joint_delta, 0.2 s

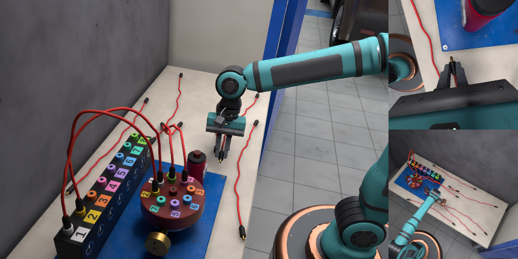R joints 5 -8 119 12 70 84, 551 3 63, 1 19 -98, 100 -4 0, 14. Base. Camera 600 834 704, 4 -83 -56, -99 -10 7

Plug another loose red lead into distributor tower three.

R402493482381517595486 B500500500
